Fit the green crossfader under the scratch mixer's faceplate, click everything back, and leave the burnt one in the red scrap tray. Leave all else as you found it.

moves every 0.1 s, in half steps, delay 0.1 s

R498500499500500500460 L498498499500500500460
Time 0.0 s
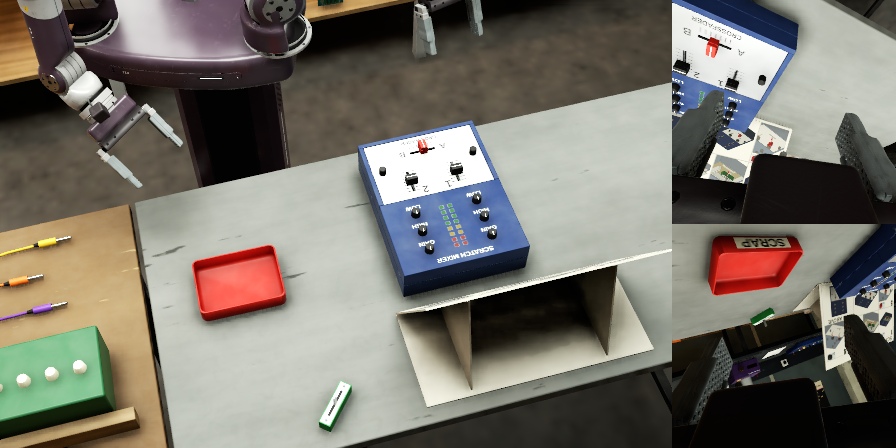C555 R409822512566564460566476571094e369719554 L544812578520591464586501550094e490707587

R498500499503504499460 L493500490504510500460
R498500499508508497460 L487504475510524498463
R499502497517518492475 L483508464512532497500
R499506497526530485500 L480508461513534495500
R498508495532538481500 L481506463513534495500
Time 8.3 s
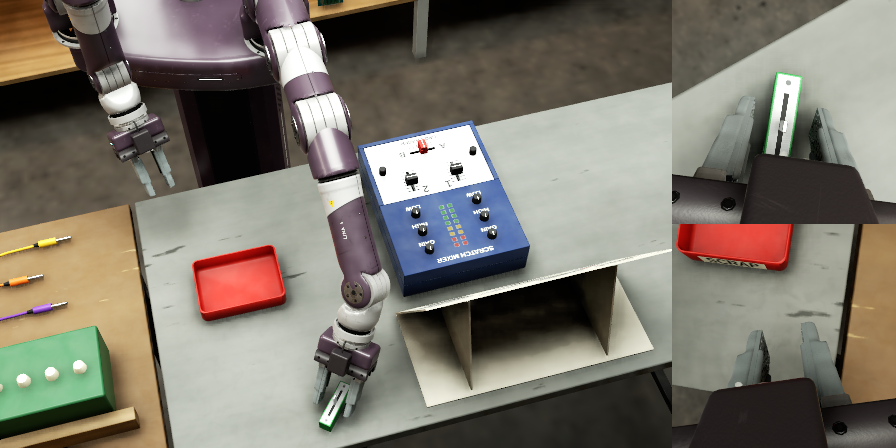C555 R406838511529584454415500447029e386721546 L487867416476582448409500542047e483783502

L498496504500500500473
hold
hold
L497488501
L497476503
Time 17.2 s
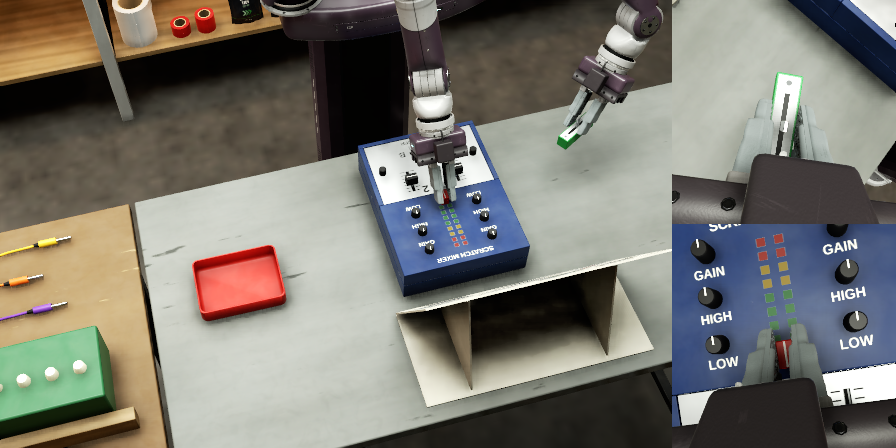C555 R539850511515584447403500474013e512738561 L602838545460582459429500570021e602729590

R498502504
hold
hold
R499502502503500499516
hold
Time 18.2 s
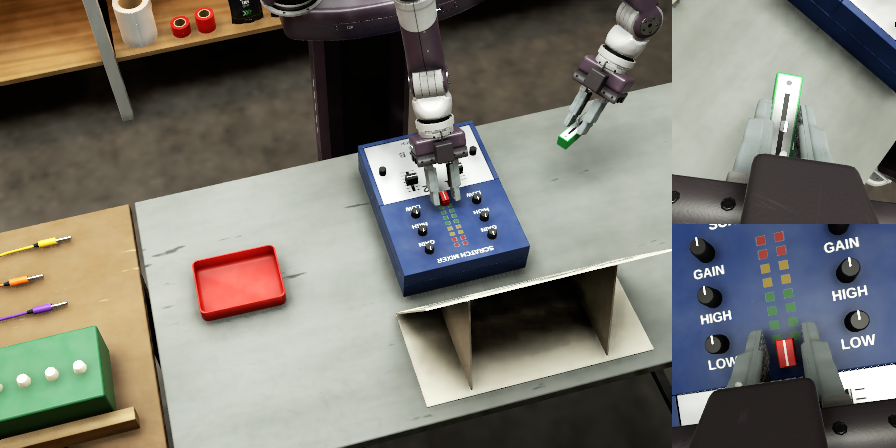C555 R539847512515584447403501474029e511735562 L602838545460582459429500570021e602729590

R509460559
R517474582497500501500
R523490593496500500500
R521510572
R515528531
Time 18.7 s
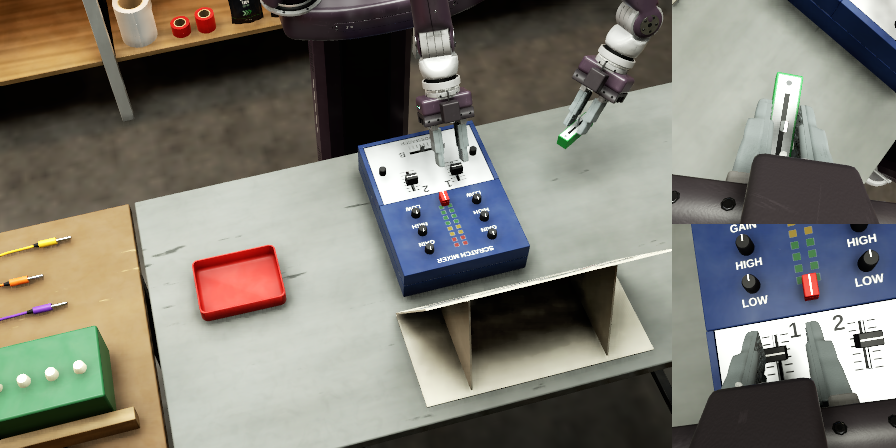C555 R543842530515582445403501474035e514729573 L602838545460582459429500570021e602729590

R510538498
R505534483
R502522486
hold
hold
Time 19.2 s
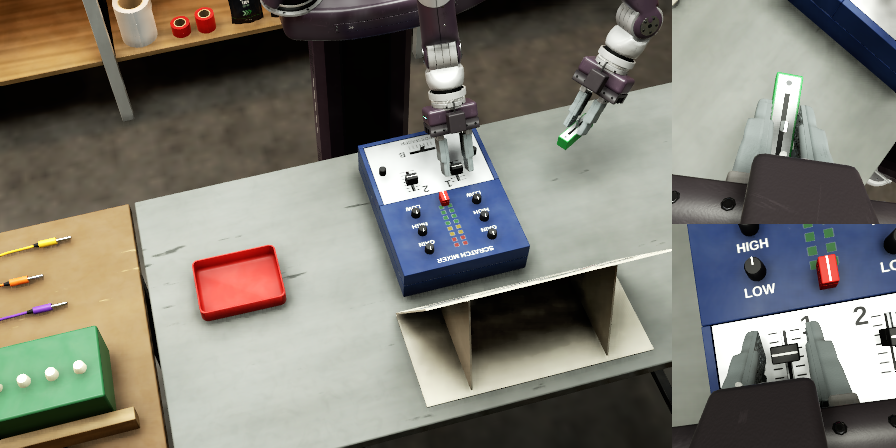C555 R546850528515582445403501474035e519736572 L602838545460582459429500570021e602729590

R498496504498500499500
R497498501
hold
R497498501500500500465
R497498501
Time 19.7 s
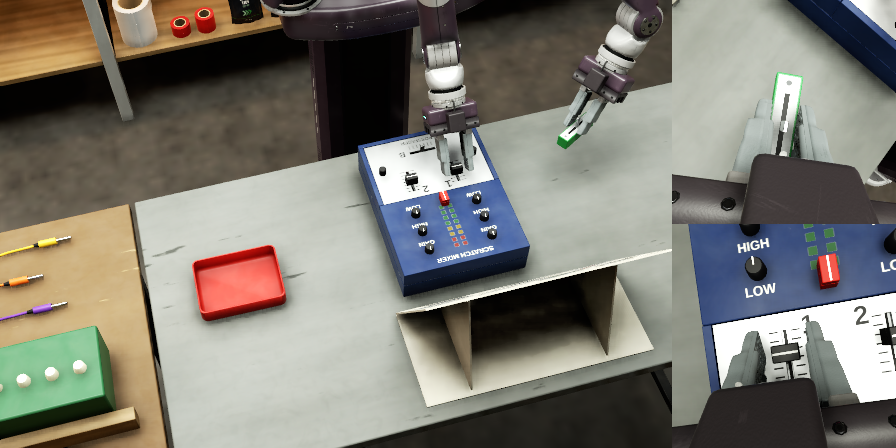C555 R546850529515582445403501474027e519736573 L602838545460582459429500570021e602729590

hold
hold
R497496501
R497490501
R497478501
R497468501
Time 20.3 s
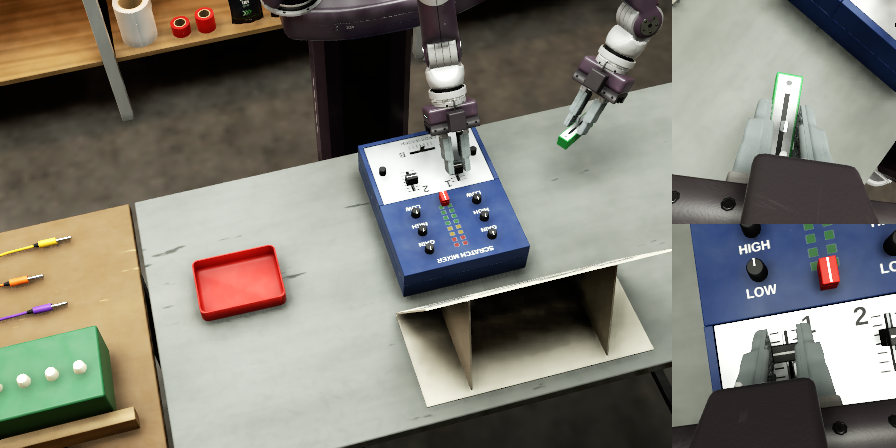C555 R546848529515582445403501474021e519736573 L602838545460582459429500570021e602729590

R509468495
R530470482
R550482470
R568502460
R564522465
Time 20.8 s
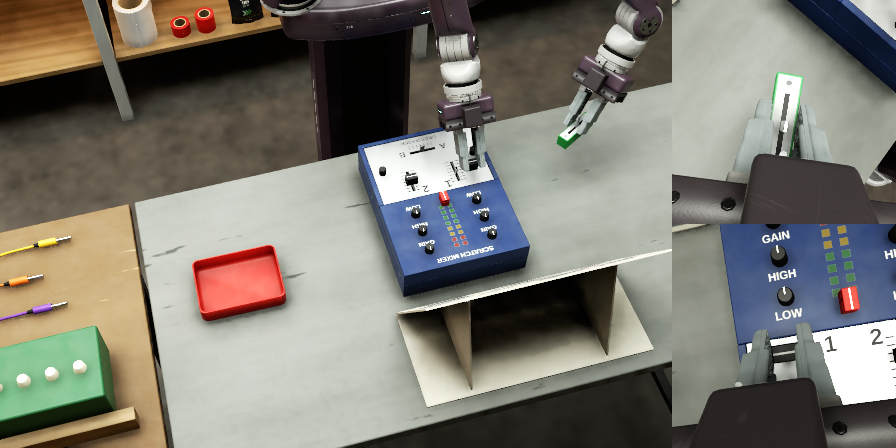C555 R554842524515582445403500474021e519732573 L602838545460582459429500570021e602729590

R540536478499498497500
R517534490
R503522497
R497512501
hold
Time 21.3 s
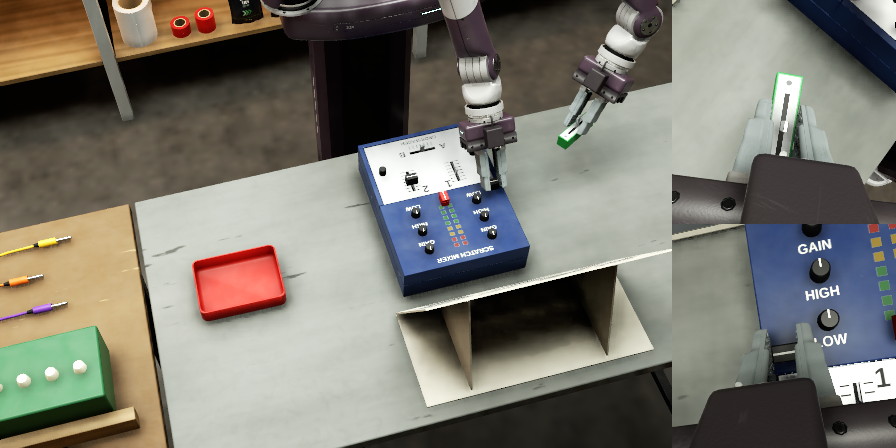C555 R562850519516582445404501474021e524742570 L601838545460582459429500570021e602729590

hold
R497500503500500500515
hold
hold
R497498501
R497494501
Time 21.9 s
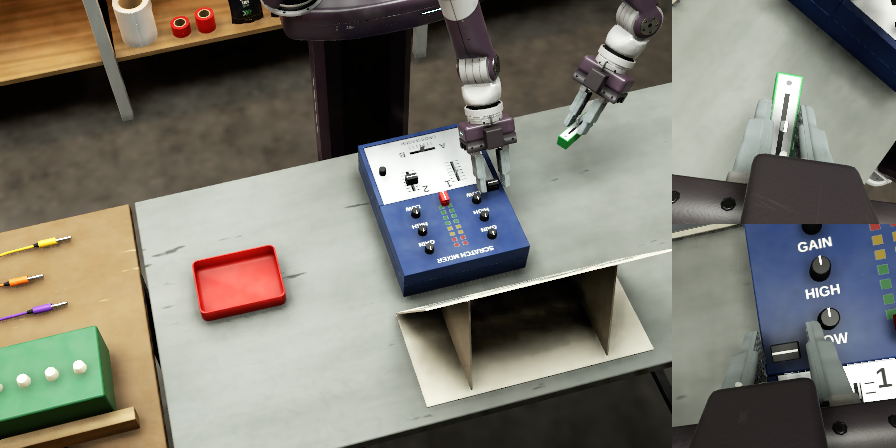C555 R562850519516582445404501474036e525742570 L602838545460582459429500570021e602729590

R495476507
R490458513
R464458517
R434470517
R411484518
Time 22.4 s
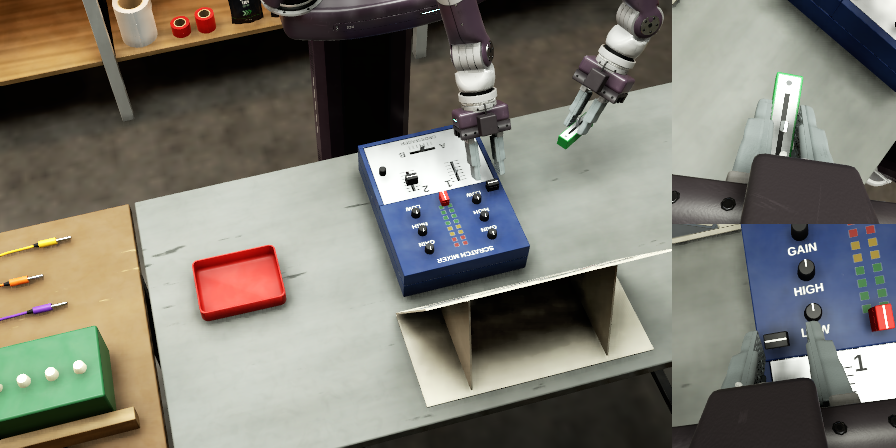C555 R555842522516582445404501473036e519733572 L602838545459582459429500570021e602729590

R400494519502500501500
R394500521
R396502522
R407504518502502501500
R422510509
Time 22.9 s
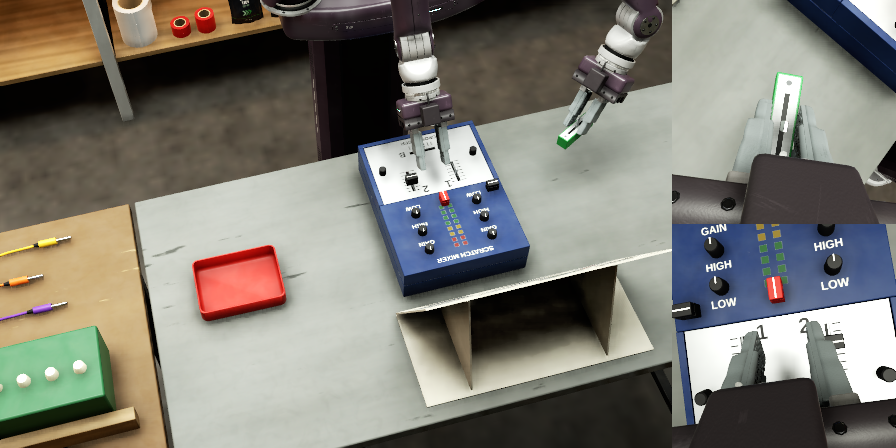C555 R531842527517582445404501473036e509728571 L602838545460582459429500570021e602729590

R452524494
R484534482
R500532480
R503522484
R500510491
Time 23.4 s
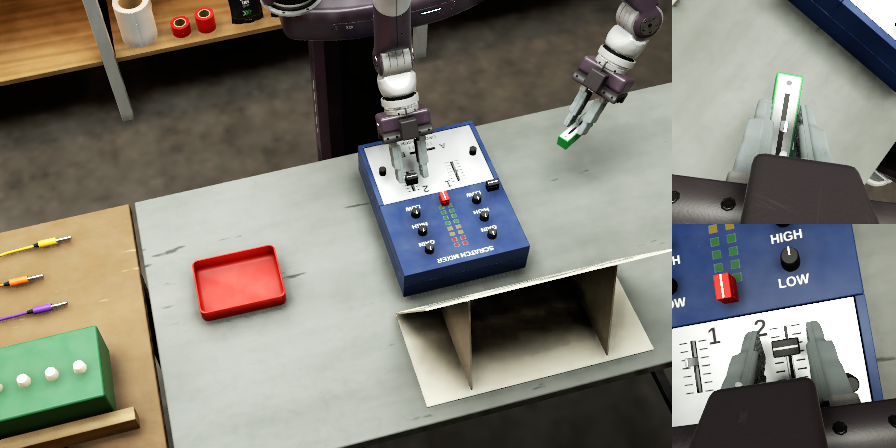C555 R524849523516583446403501474036e506733565 L602838545460582459429500570021e602729590

R498502499
hold
hold
R497498501500500500464
hold
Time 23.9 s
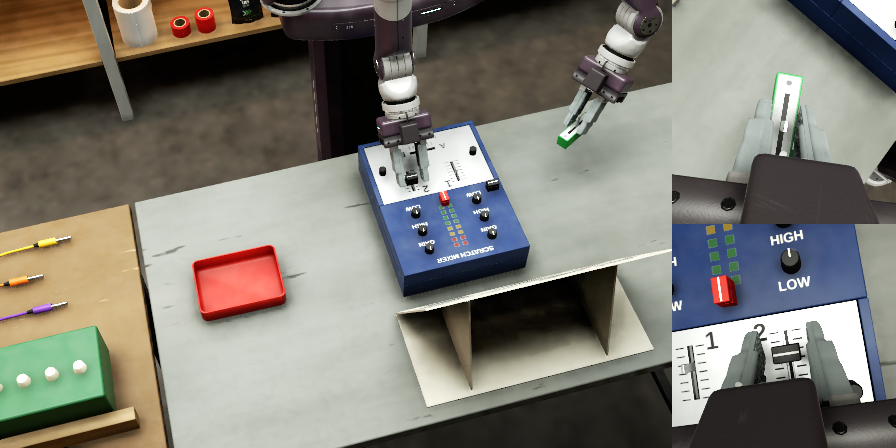C555 R524850523516583446403501474036e506734564 L602838545460582459429500570021e602729590

hold
hold
hold
R497492501
R497486501
R497474501
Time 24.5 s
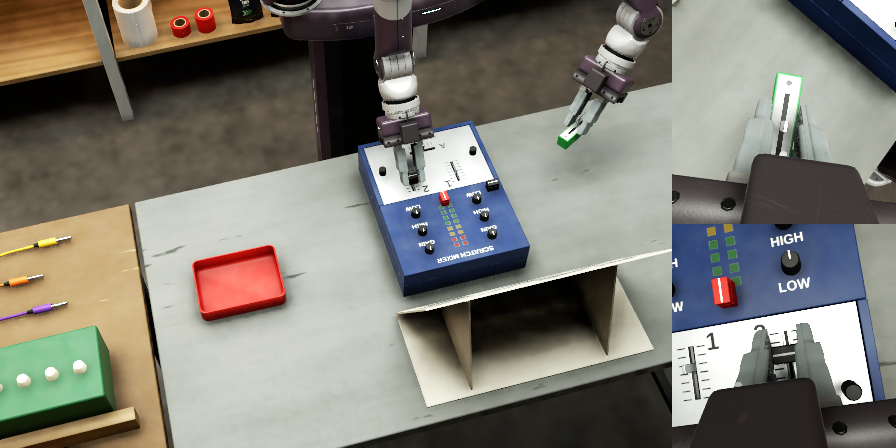C555 R524849522516583446403501474021e506734564 L602838545460582459429500570021e602729590

R496468498
R485468480
R473474457
R464492438
R459514430
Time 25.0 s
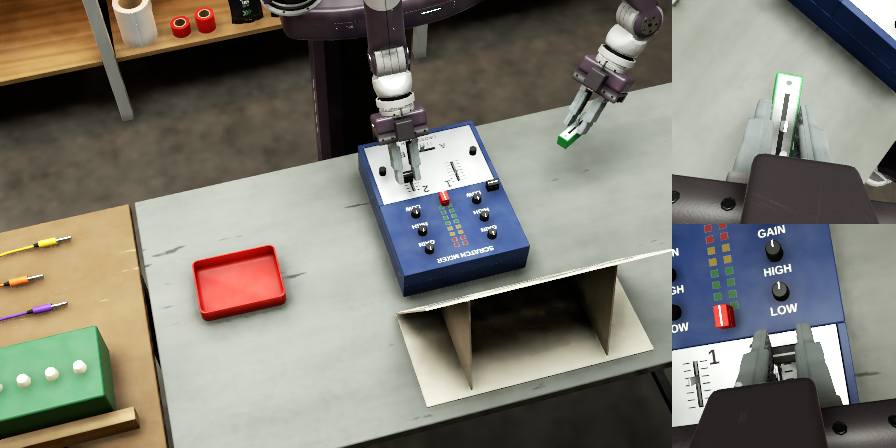C555 R520842516516583446404501474021e500728564 L602838545460582459429500570021e602729590

R467532446
R480540471
R492530492
R497516501
R498508504
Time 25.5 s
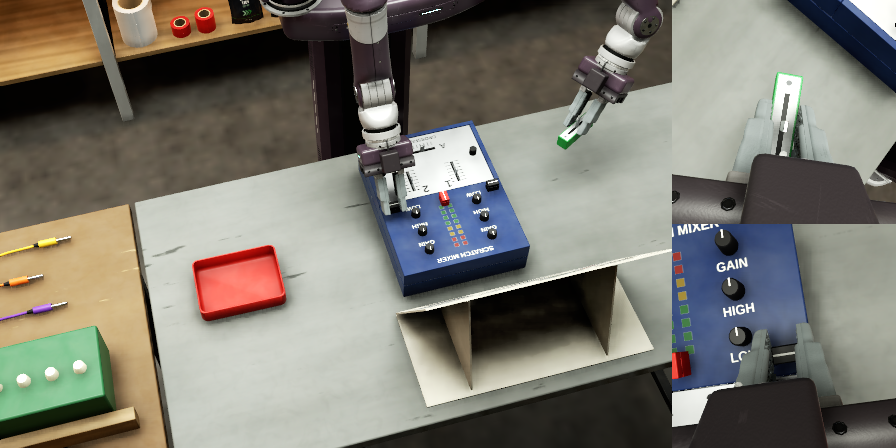C555 R515850506515583446403501474021e496735554 L602838545460582459429500570021e602729590

hold
hold
R497502503500500500515
hold
hold
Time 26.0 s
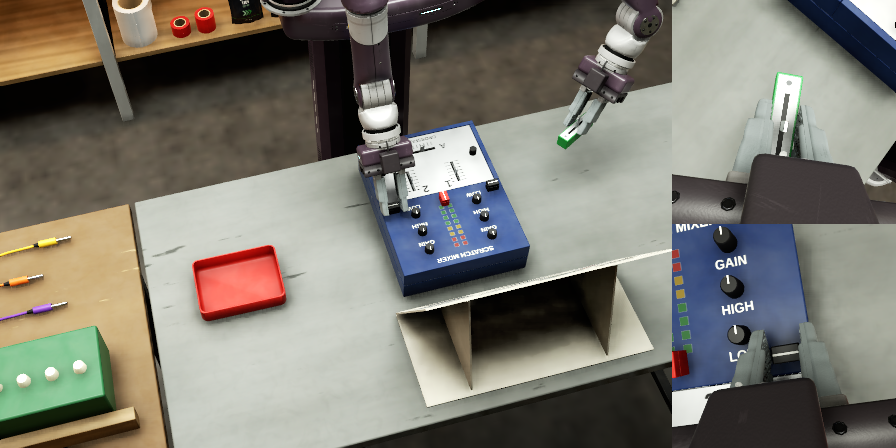C555 R515851506515582445403501474036e496737554 L602838545460582459429500570021e602729590

hold
R498494504
R497474507
R495456517500500500497
R488462543502500501500
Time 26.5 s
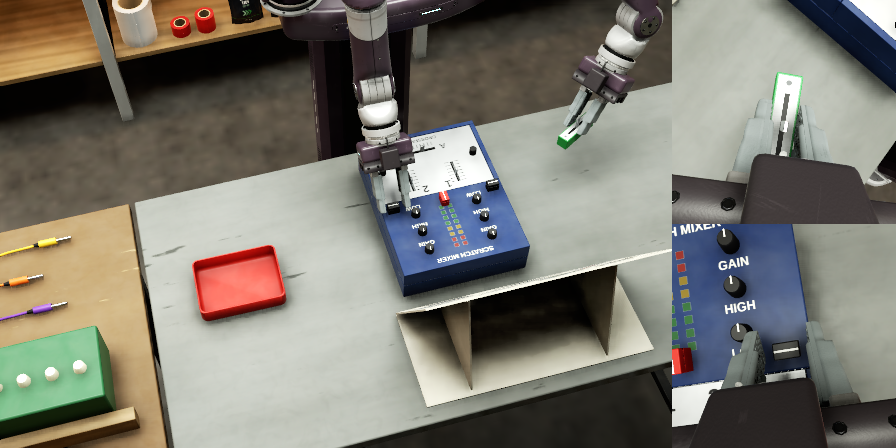C555 R514846507515582445403501474033e495732557 L602838545460582459429500570021e602729590

R484476567
R481490583502500501500
R479502587
R485520563502500501500e519510506
R491534535e521528487
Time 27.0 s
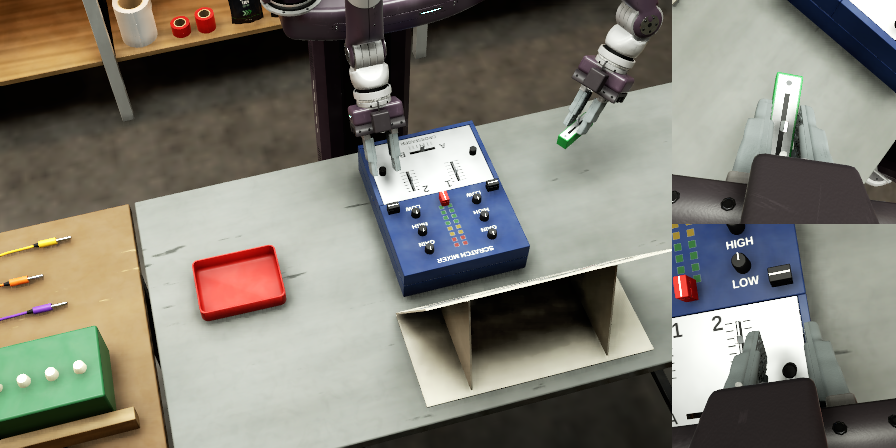C555 R510844526515583446403501474033e496727564 L602838545460582459429500570021e602729590

R494536513e519532482
R498526504e511524485
R499514502
R497508501
R497502501
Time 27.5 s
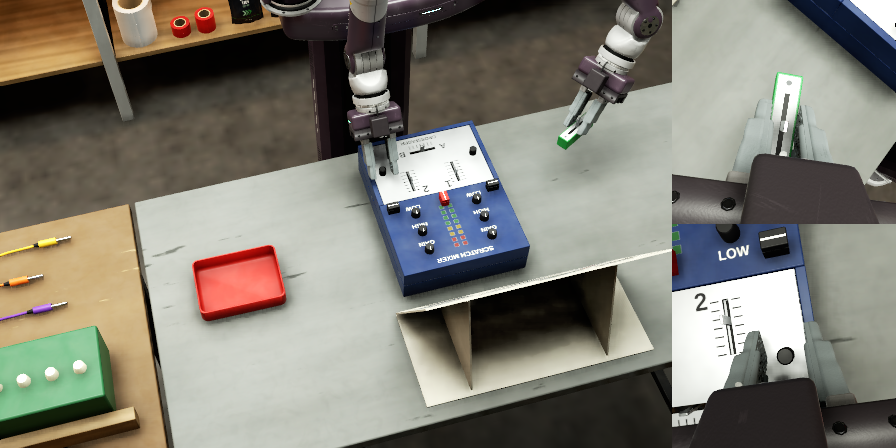C555 R510851528515583447403500474033e500734561 L602838545460582459429500570021e602729590

hold
hold
R497498501500500500467
hold
hold
hold
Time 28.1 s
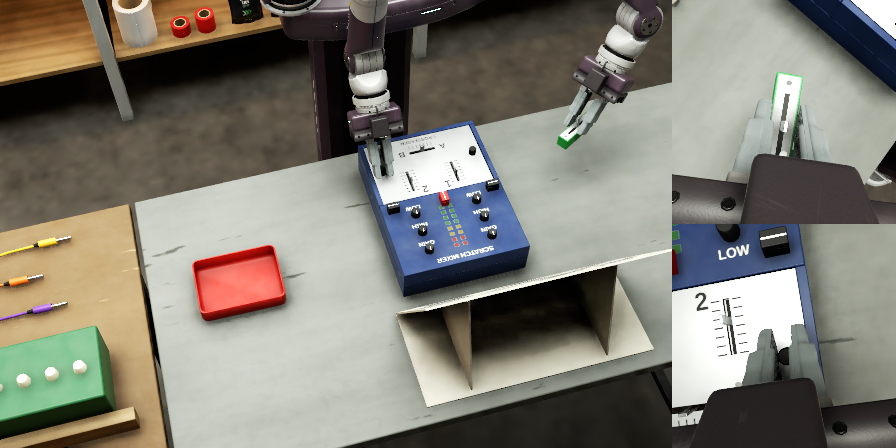C555 R510851528515583447404501474013e500734561 L602838545460582459429500570021e602729590

R497496501
R497492501
R497484501
R497476503
R497470503501500498500
R497464501
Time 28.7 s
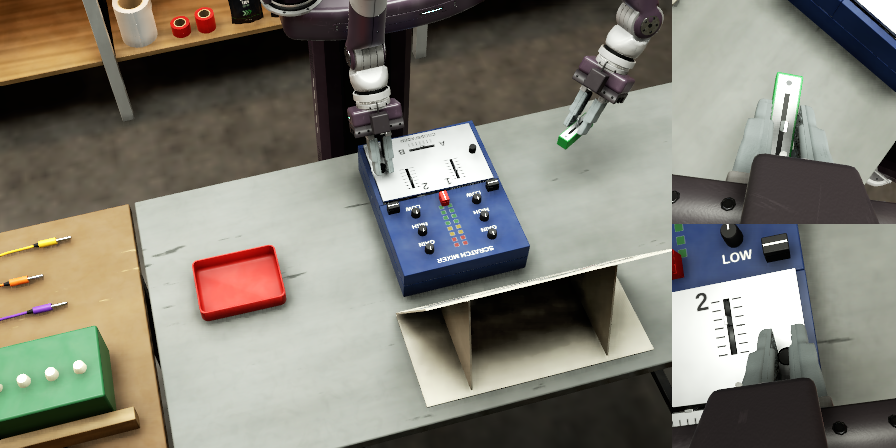C555 R510848528514584447404500473013e499731562 L602838545460582459429500570021e602729590

R487460499
R470462498
R447472492
R422484488501498498500
R406494485
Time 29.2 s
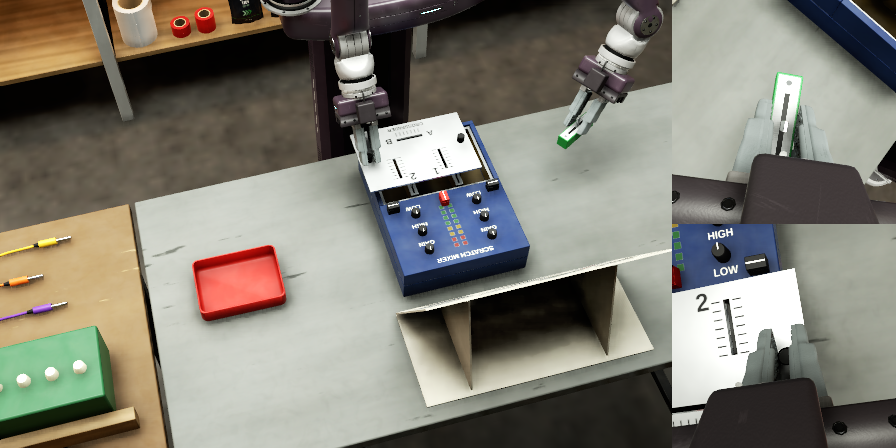C555 R502840527515584448404500473013e491723565 L602838545460582459429500570021e602729590

R398498484
R395498485498500499500
R395498485
R395498485501500498500
R395498485501500498500
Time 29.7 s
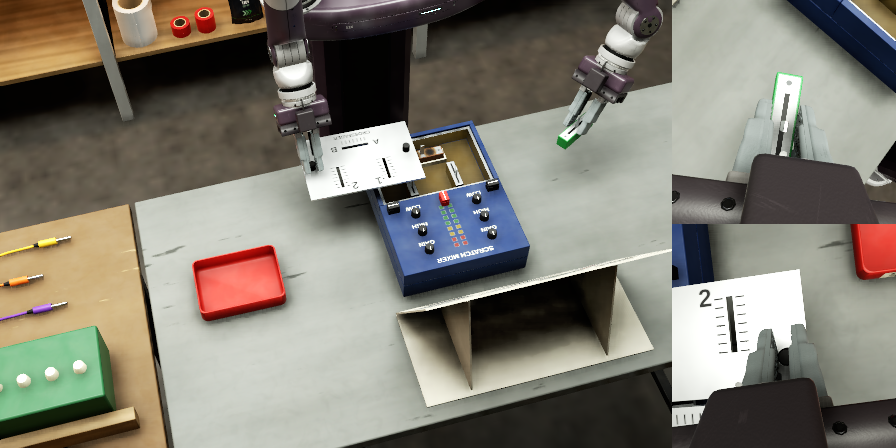C555 R474840522516584448404500471013e467722560 L601838545460582459429500570021e602729590

R395504485
R398512484498500499500
R414534486
R442566492500500500500
R471588496
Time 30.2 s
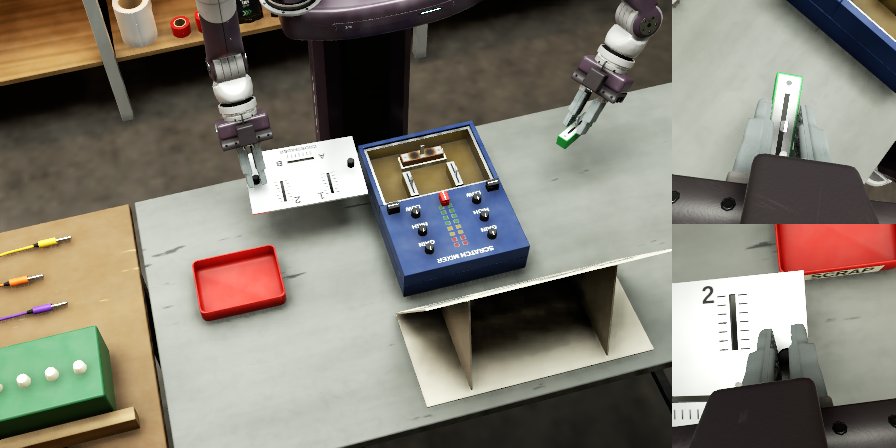C555 R448845517517583448405500469013e443727558 L601838545460582459429500570021e602729590

R489590500
R498580504
R502562505
R504544506
R503530503
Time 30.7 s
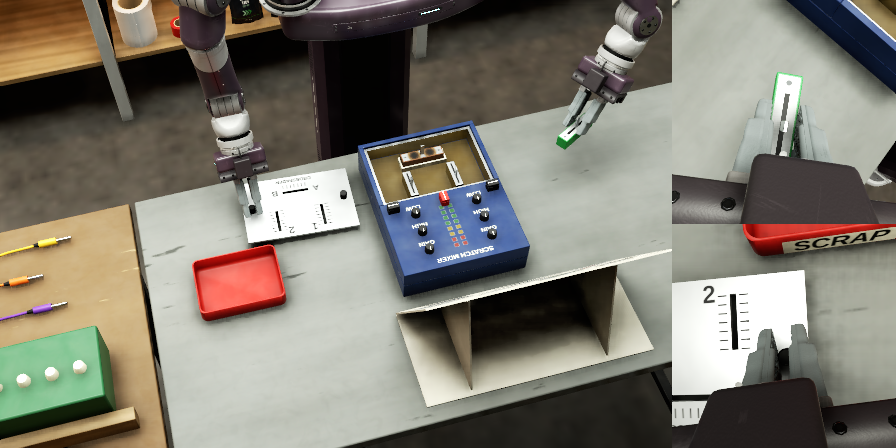C555 R445867517516584448405499469013e436748548 L601838545460582459429500570021e602729590

R503516503
hold
hold
R501502503500500500520
hold
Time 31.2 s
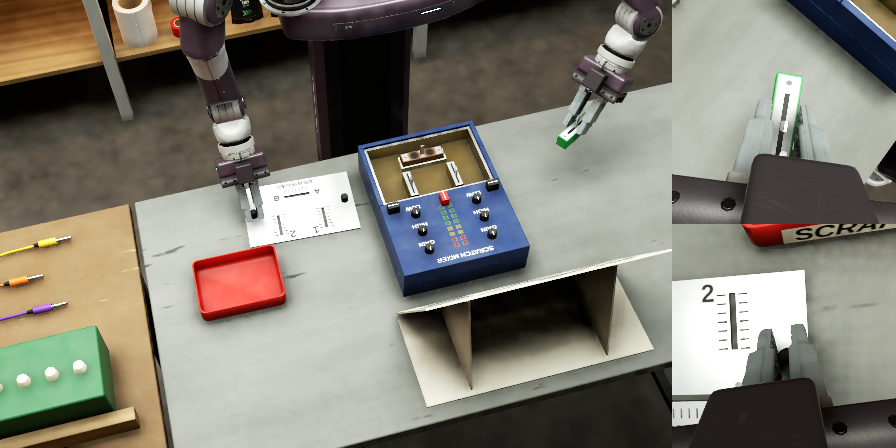C555 R445870517517583447405500469013e435753547 L601838545460582459429500570021e602729590

hold
hold
R499496502
R497476507
R499452513500500500540
R515436515500500500540
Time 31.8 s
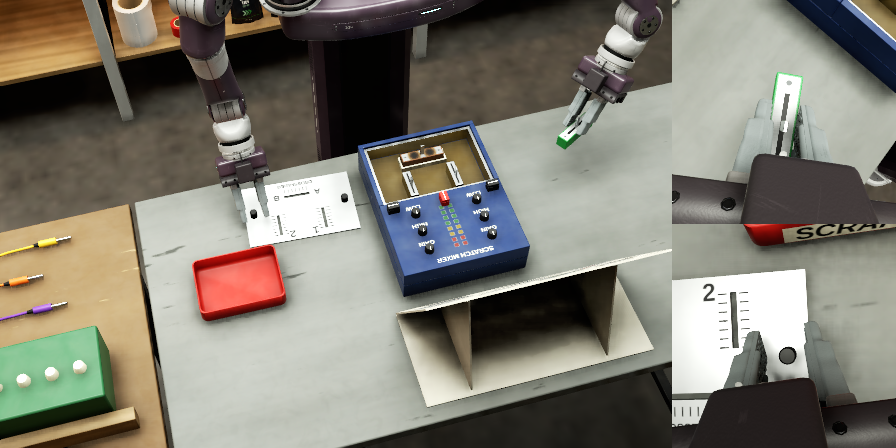C555 R445869518517583448405500469033e435751548 L601838545460582459429500570021e602729590

R534428517500500500540
R552424521500500500528
R566426525
R577436528
R585448531501500498500e583450519 Le499500502
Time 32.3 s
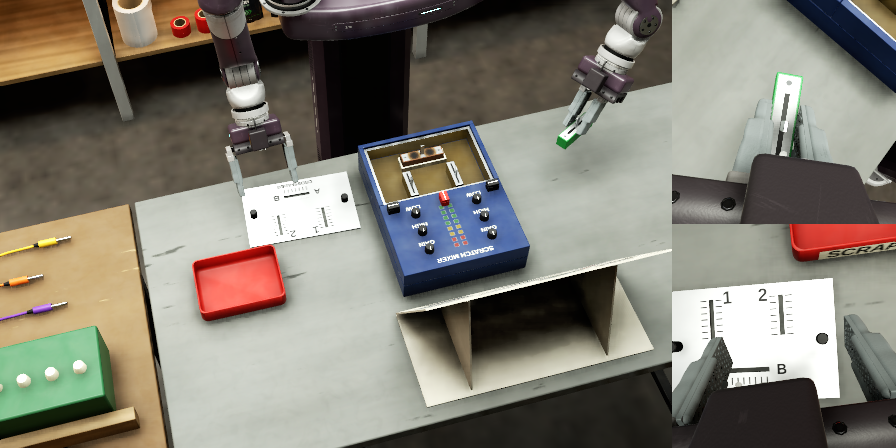C555 R458848523516584448405500470094e451729556 L601838545460582459429500570021e602729590

R590464533
R596478536500500500500
R597490538
R599496539499500497500
R599500539499502497500
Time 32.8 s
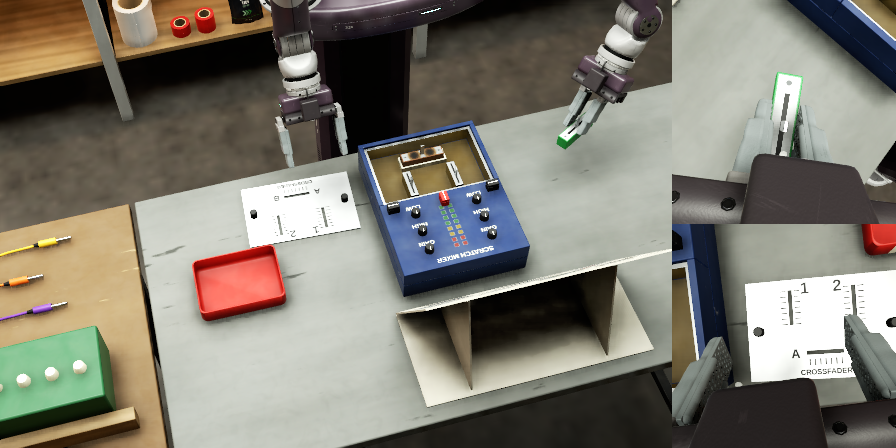C555 R484841532515584448404500471094e478724562 L601838545460582459429500570021e602729590

R598500536
R598500536500500500500
R598500536
R599500537501500498500
R596504536
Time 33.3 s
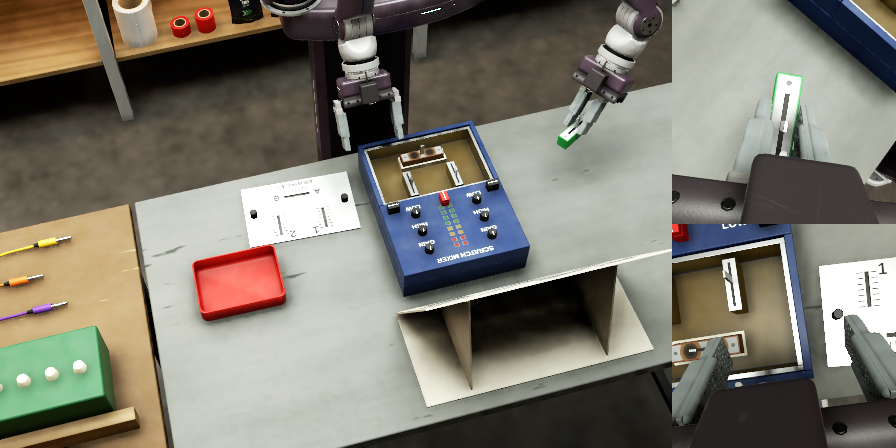C555 R508841541515583447404500473094e499724572 L602838545460582459429500570021e602729590

R585518526501500498500
R569532513
R543548497
R521556487
R507550484
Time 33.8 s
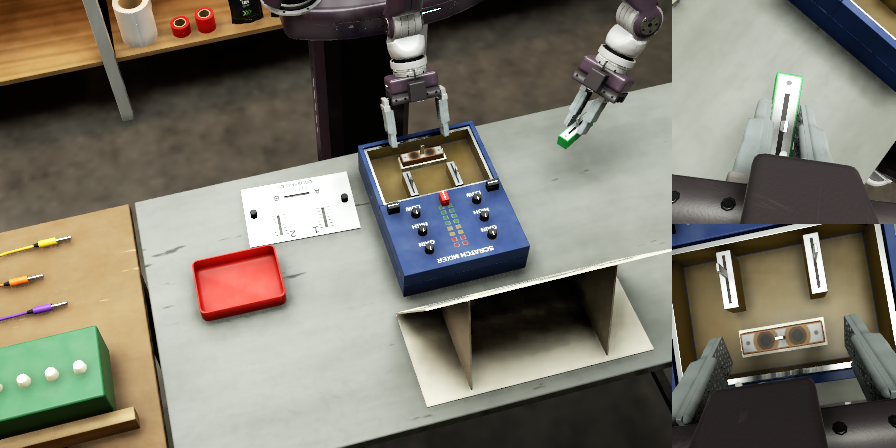C555 R529850545514584447404500474094e517734578 L602838545460582459429500570021e602729590

R503536488
R500518496
hold
hold
hold
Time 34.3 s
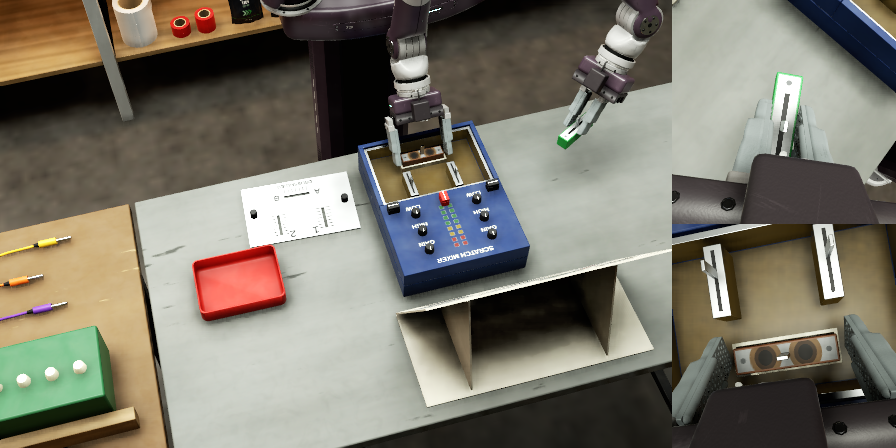C555 R530857543515584447404500473094e519739576 L602838545460582459429500570021e602729590

R497500501500500500460
R497500501500502500460
R496500500500502500460
R497500501500500500490
R497498501500500500490
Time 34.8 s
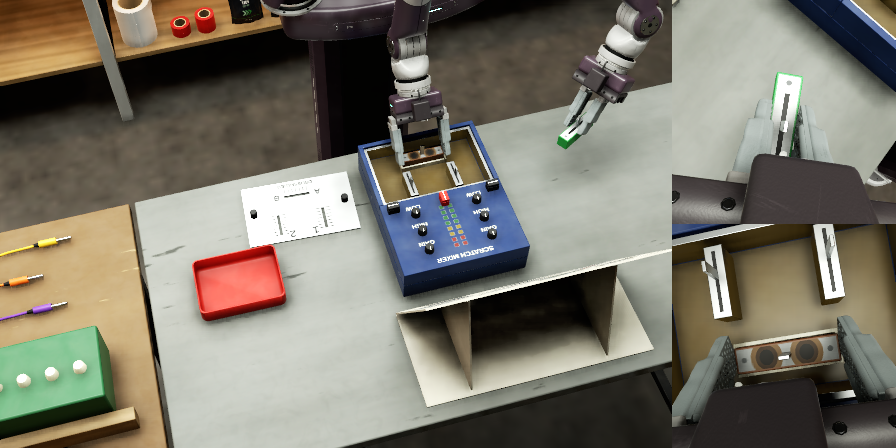C555 R530857543515584447404500474084e519739576 L602838545460582459429500570021e602729590

R497492501500500500490
R497484501
R497472503
R495458502
R485442495500498500500
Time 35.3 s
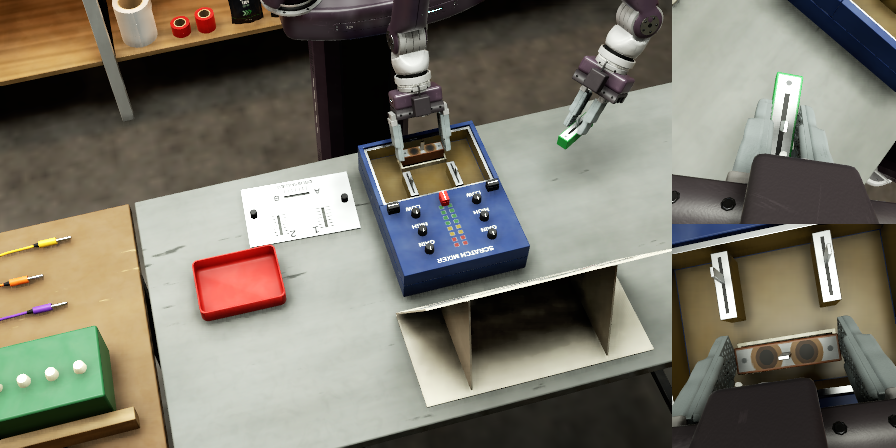C555 R530852543515584447404500474084e517736577 L602838545460582459429500570021e602729590

R470434484
R443452471500496500500
R420476458500492500500
R409492453500492500500
R407498453500492500500 L496498500
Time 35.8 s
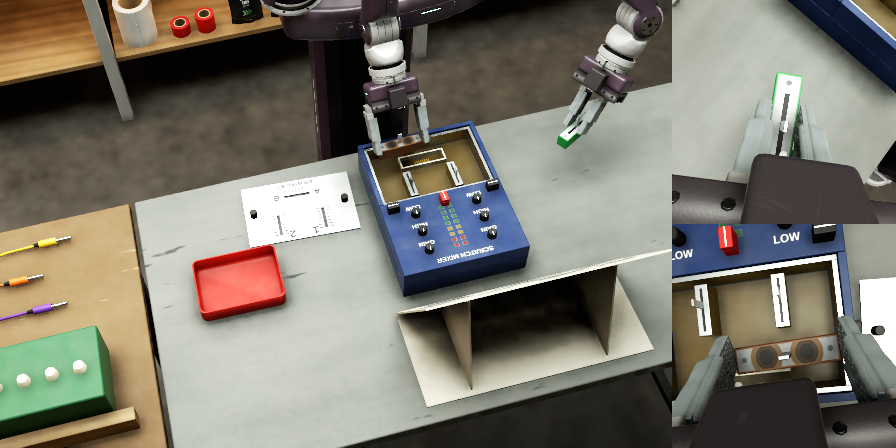C555 R514841534518584449405501468084e498724571 L601838545460582459429500570021e602729590

R407500453499492502500 L483498504500502500500
R405500454499492502500 L464498506500506500500
R405498454498492499500 L435498509500514500500
R405500452498492499500 L410498511500518500500
R405504452499494502500 L396498513500520500500
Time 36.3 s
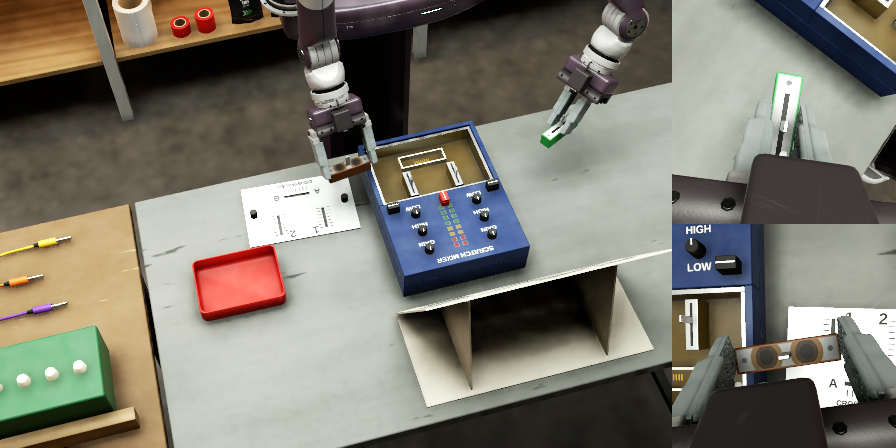C555 R491841522523584450408501460084e478724561 L591838546457582462434500575021e599728588

R405506452499496502500 L394498512500522500500
R408508451500496500500 L394498512499522502500
R408512451500496500500 L393498514499522502500
R407516453 L395500515500522500500
R407518453499500502500 L396500513500522500500
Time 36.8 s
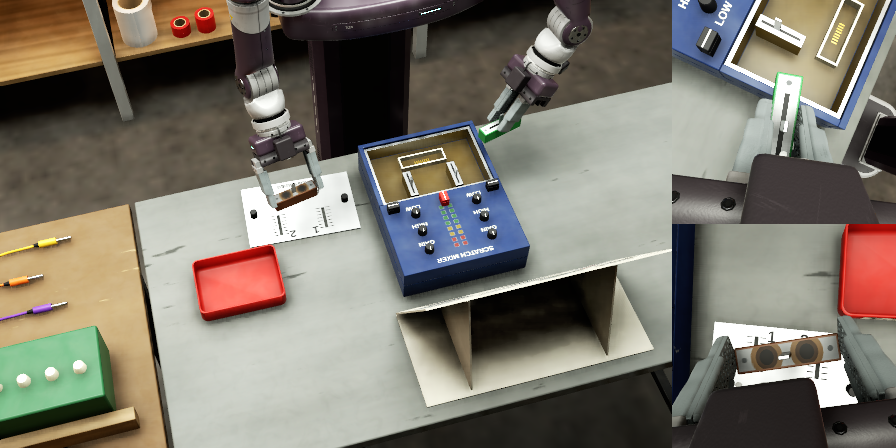C555 R463844507525584452411501455084e452729552 L560839549450582473452500588021e581725581

R408518451 L394498512499522502500
R410520452499500502500 L396498513499520502500
R414522453 L398500514499520502500
R421522456 L405500513499520502500
R440516467 L430498511499516502500
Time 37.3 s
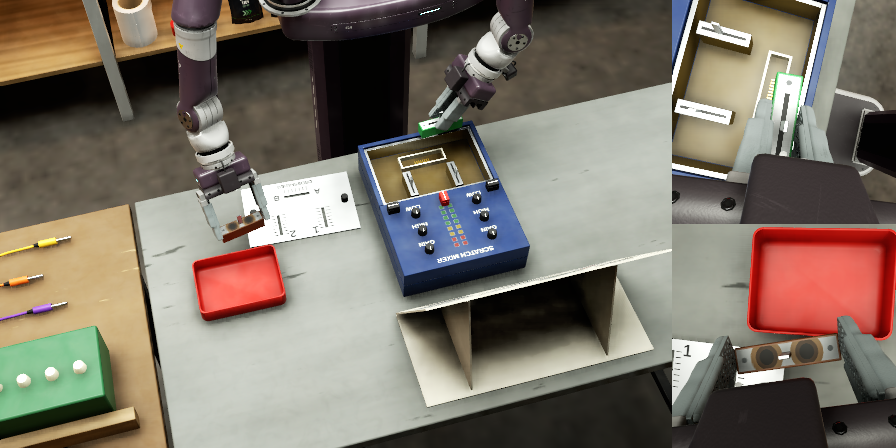C555 R439851495525584452411501454084e436738547 L531839551446582483470500595021e561725577

R461508479 L457498507499510502500
R484500491 L481498505
hold
hold
R502498501
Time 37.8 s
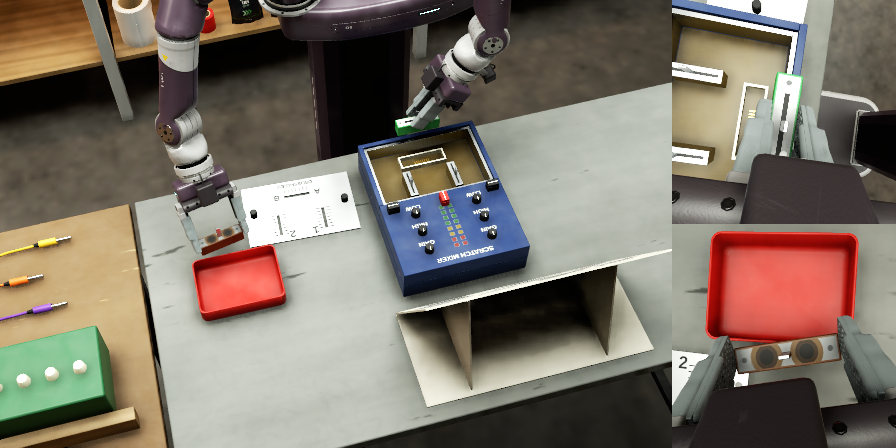C555 R434852492524584452411500455084e433741546 L525839552445582485474500596021e557725577

hold
hold
R504496502 L504498502
R505496502 L505500502
R505496504
